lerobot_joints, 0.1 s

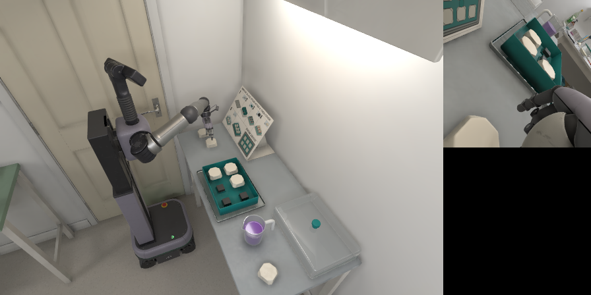R joints 113 -10 55 69 117 101 -19, 471 48 85, -1 -1 -100, -13 -99 1, 52, tips 12 -5 104, 12 83 105, 6 36 63, -8 34 56. Torso joints 750. Base. Camera 132 -1125 1099, 24 69 -68, 93 -36 -3
{"j1.pos": 113.2, "j2.pos": -9.8, "j3.pos": 54.7, "j4.pos": 69.2, "j5.pos": 116.9, "j6.pos": 101.4, "j7.pos": -18.6, "grip.pos": 65, "thumb_x.pos": 12.3, "thumb_y.pos": -5.2, "thumb_z.pos": 104.3, "index_x.pos": 12.3, "index_y.pos": 83.4, "index_z.pos": 105.2, "middle_x.pos": 5.6, "middle_y.pos": 36.3, "middle_z.pos": 62.5, "ring_x.pos": -8.1, "ring_y.pos": 34.0, "ring_z.pos": 55.7, "t1.pos": 750.1, "forward.pos": 0.0, "left.pos": 0.0, "turn_left.pos": 0.0}

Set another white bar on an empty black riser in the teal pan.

{"j1.pos": 112.1, "j2.pos": -10.8, "j3.pos": 54.4, "j4.pos": 68.0, "j5.pos": 116.5, "j6.pos": 100.7, "j7.pos": -18.3, "grip.pos": 65, "thumb_x.pos": 12.3, "thumb_y.pos": -4.5, "thumb_z.pos": 104.3, "index_x.pos": 12.4, "index_y.pos": 83.2, "index_z.pos": 105.2, "middle_x.pos": 5.6, "middle_y.pos": 36.3, "middle_z.pos": 62.6, "ring_x.pos": -8.1, "ring_y.pos": 34.0, "ring_z.pos": 55.8, "t1.pos": 750.2, "forward.pos": 0.0, "left.pos": 0.1, "turn_left.pos": 0.0}
